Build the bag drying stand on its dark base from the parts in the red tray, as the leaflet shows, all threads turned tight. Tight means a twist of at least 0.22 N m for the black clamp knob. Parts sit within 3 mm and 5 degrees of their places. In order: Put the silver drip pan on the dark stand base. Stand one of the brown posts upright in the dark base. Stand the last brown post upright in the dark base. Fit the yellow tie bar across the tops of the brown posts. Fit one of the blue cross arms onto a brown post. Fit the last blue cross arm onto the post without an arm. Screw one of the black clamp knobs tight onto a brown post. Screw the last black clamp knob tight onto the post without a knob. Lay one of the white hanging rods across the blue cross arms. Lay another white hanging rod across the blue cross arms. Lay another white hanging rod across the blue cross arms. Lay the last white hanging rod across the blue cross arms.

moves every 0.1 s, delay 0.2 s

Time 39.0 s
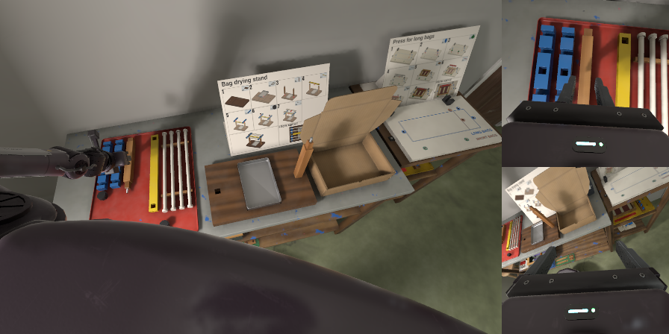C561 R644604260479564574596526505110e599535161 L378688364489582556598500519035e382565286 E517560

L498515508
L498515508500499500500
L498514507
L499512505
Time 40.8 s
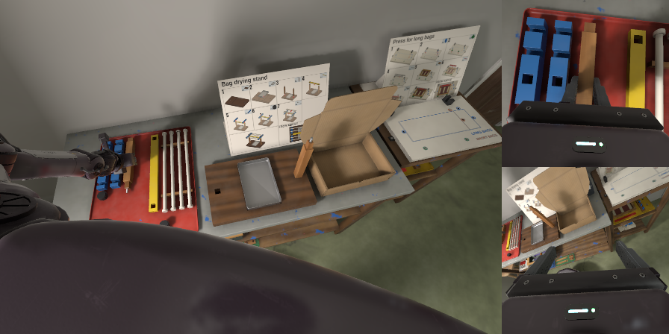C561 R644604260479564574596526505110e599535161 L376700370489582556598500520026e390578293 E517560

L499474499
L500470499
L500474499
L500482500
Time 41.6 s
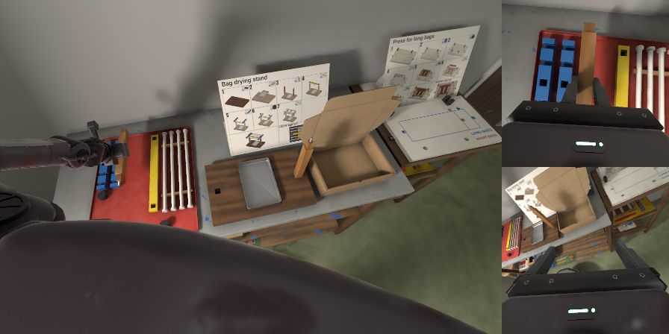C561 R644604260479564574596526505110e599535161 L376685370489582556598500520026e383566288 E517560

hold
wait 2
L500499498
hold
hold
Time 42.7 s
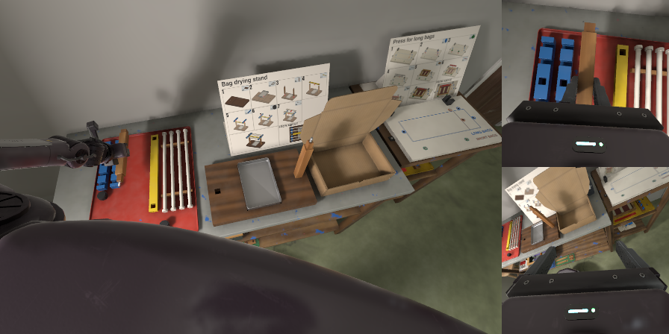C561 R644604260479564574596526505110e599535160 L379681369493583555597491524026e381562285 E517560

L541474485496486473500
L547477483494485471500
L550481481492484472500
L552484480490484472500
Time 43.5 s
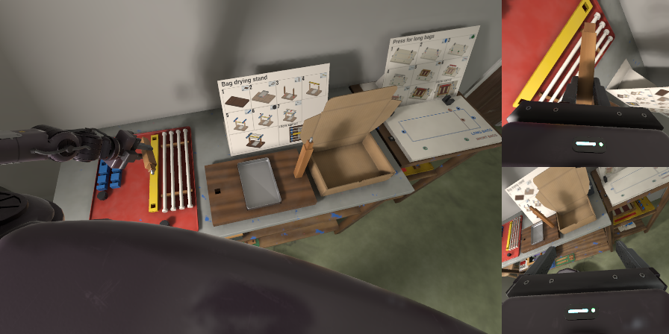C561 R644604260479564574596526505110e599535161 L420664354539581543542443570026e376551276 E517560

L552495478482487475500
L553497479481487476500
L552499478479487477500
L551500479478488478500
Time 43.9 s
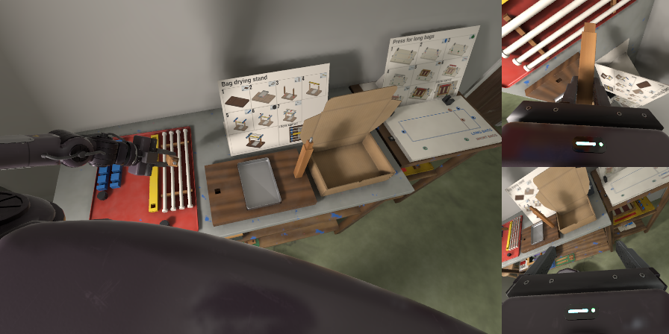C561 R644604260479564574596526505110e599535161 L441662346558574534509453588026e377554279 E517560

L546504480478490481500e509517518
L538506483481493484500
L528506489486495488500
L517508491490496493500
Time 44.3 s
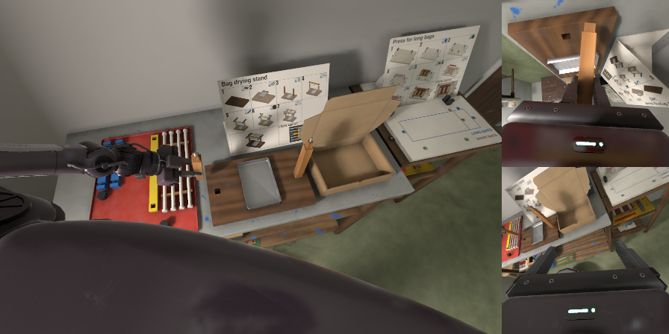C561 R644604260479564574596526505110e599535161 L463663337575562522483486598026e381561285 E517560

L508504495495498497500
hold
hold
hold
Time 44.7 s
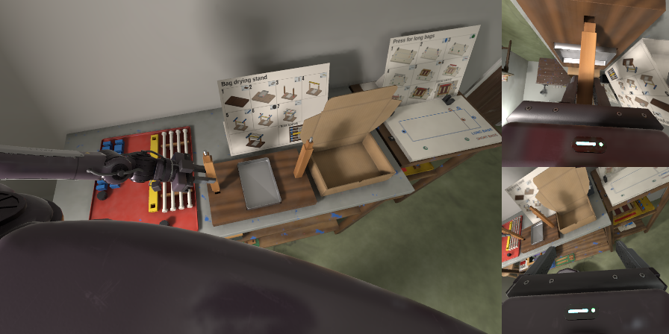C561 R644604260479564574596526505110e599535161 L470666334580558518478500598026e382564288 E517560

hold
L498499500500500499500
hold
L499500500
hold
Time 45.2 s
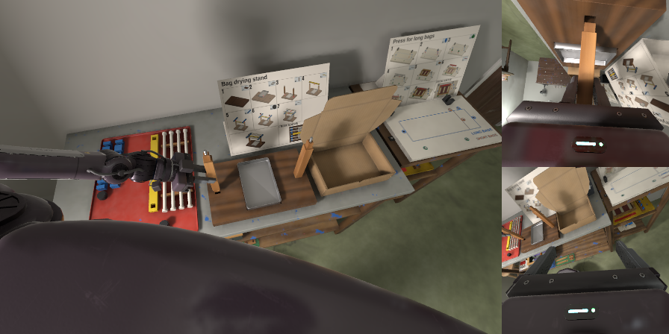C561 R644604260479564574596526505110e599535161 L469666335580557518478500598026e382564288 E517560

L499499499
hold
L499501499
L500503498
L500504498
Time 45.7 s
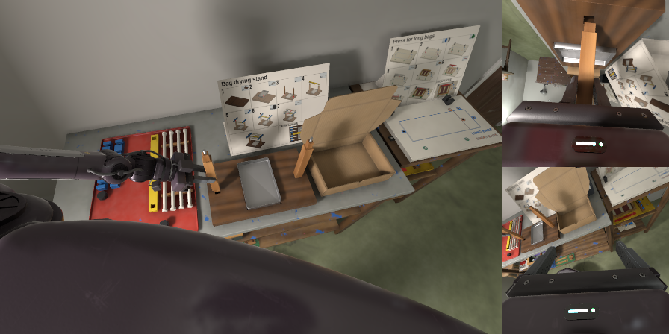C561 R644604260479564574596526505110e599535161 L469666335580557518478500598026e382564288 E517560

L500505498
L500505498
L500504499
L500504499
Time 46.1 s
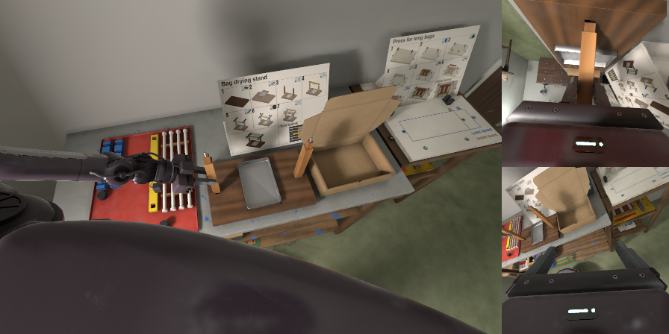C561 R644604260479564574596526505110e599535161 L470669334580557518478500598026e383566289 E517560

L499505499
L499505499
L499505499
L499505499
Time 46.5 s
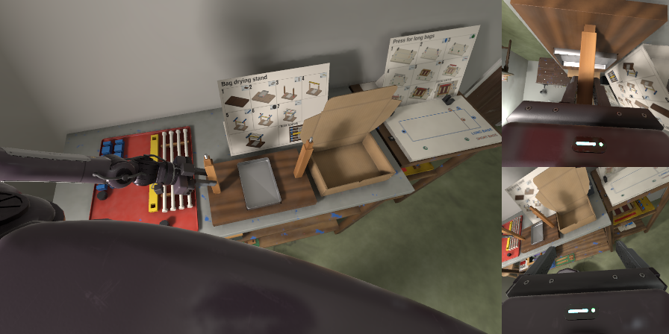C561 R644604260479564574596526505110e599535161 L470671334580557518478500598026e384568289 E517560

L499505499
L499504499
L500504499
L500503499
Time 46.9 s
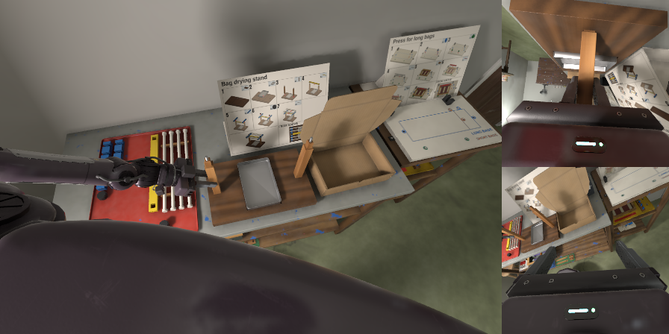C561 R644604260479564574596526505110e599535161 L470674334580557518478500598026e385569290 E517560

L499501499
hold
hold
L499501499500500500524
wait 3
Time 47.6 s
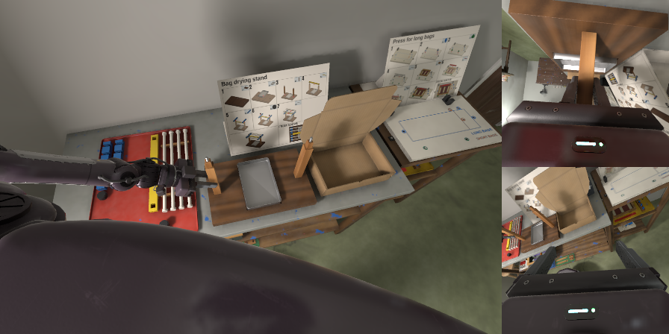C561 R644604260479564574596526505110e599535161 L470674334580557518478500598026e385570291 E517560

hold
hold
hold
hold
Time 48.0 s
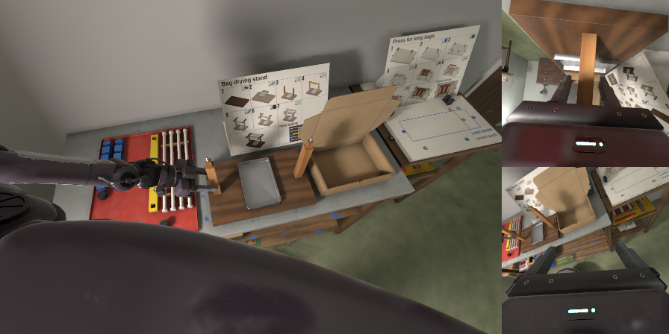C561 R644604260479564574596526505110e599535161 L470675334580557518478500598050e385570290 E517560

L498496499
L492488498
L486479497
L481472495
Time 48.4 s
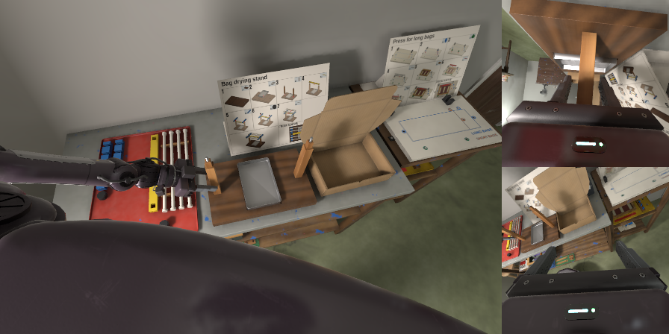C561 R644604260479564574596526505110e599535161 L467671334580557518478500598050e384568289 E517560

L477470496503501502500
L473477499509503507500
L470486502516506512497
L468496505520509516500
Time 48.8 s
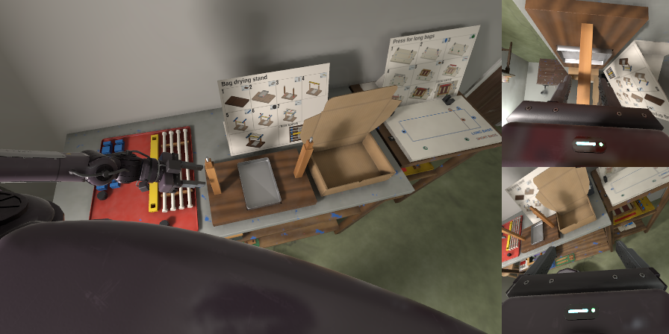C561 R644604260479564574596526505110e599535161 L457660333576561522481489598050e378557281 E517560

L466503507522510519500
L466507509522511521500
L466508508521512522496
L466509509520512522500
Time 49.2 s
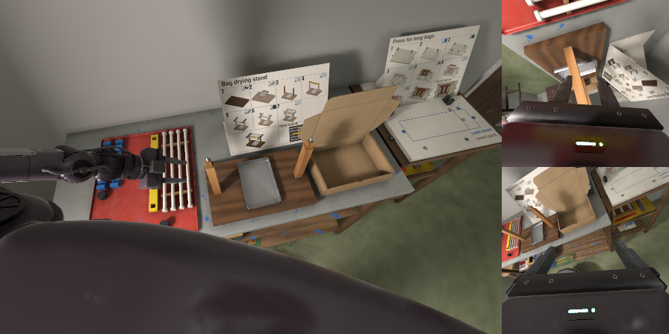C561 R644604260479564574596526505110e599535161 L442662337560573533506455589043e376551275 E517560

L466510509518513523500
L467512509516514524500
L468514510515514525497
L470515511514514525500
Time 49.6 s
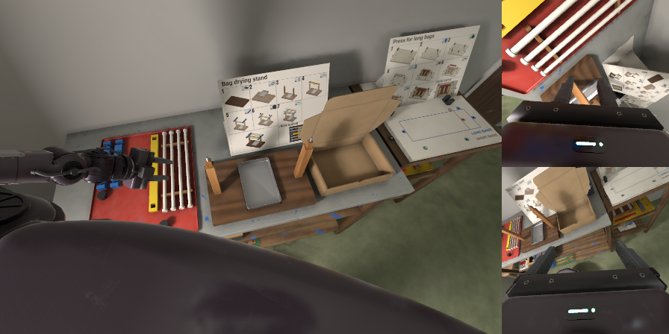C561 R644604260479564574596526505110e599535161 L429666341543580542537442573043e375549274 E517560

L471516511512515526500
L471518512511515527500
L474519512509515527500
L476521512507515527500
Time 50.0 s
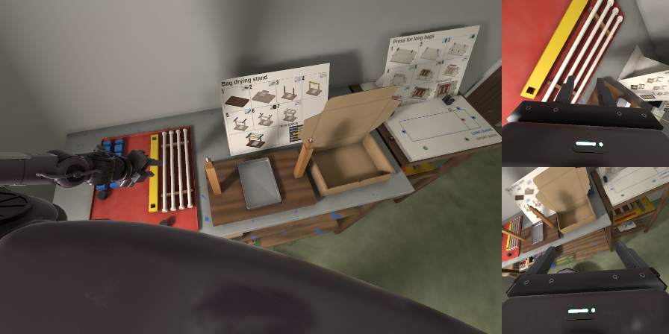C561 R644604260479564574596526505110e599535161 L416673346520584550573453550040e376553277 E517560

L479521513505515527500
L483520511503513525500
L488518509502511521500
L492513506502508515500e508514512
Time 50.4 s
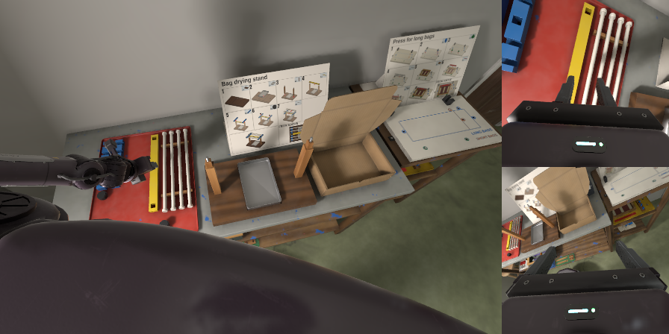C561 R644604260479564574596526505110e599535161 L407683352497584555595485528040e379561283 E517560

L494508503501505509500e506507510
L497503502500502504500
L499501500500500501500
hold
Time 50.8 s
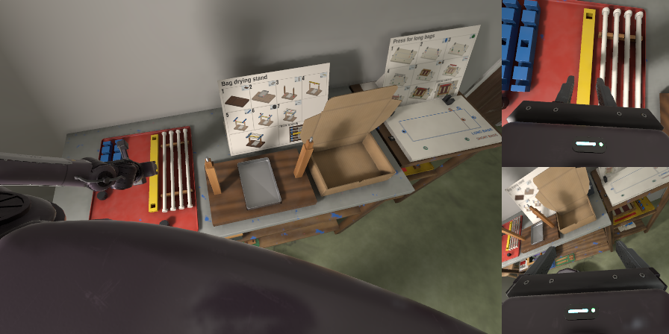C561 R644603260479564574596526505110e599535161 L404687354489582556598500519040e382564286 E517560

hold
L500499499
hold
L499505502
L499512506
L499515508
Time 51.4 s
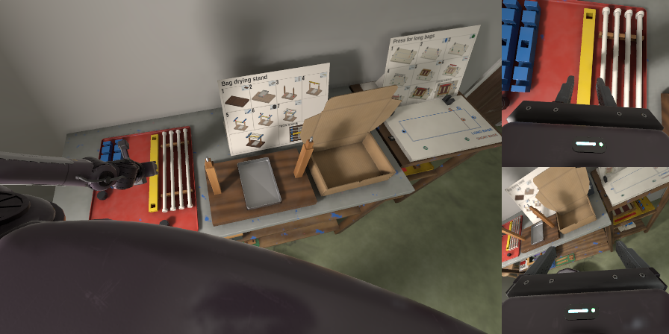C561 R644603260479564574596526505110e599535161 L404688355489582556598500519040e382565287 E517560

L499515508
L498515506
L498513505
L499511504
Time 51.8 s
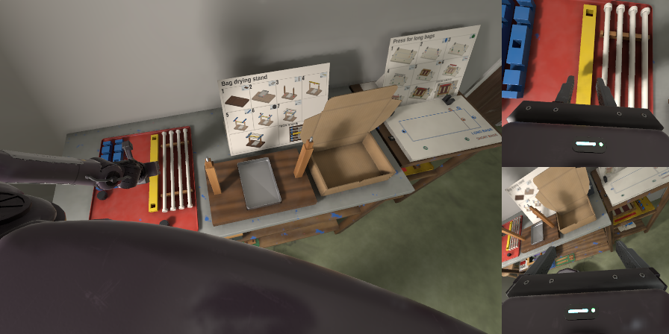C561 R644603260479564574596526505110e599535161 L403694358489582557598500519040e386571291 E517560

L499510505
L499507503
hold
hold
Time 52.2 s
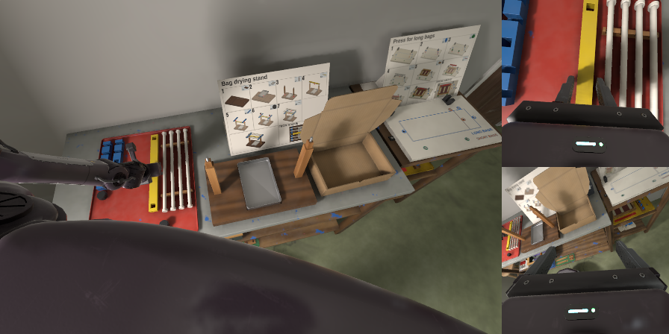C561 R644603260479564574596526505110e599535161 L403699360489582556598500519040e389575293 E517560

L500499499500500500460
hold
hold
hold
hold
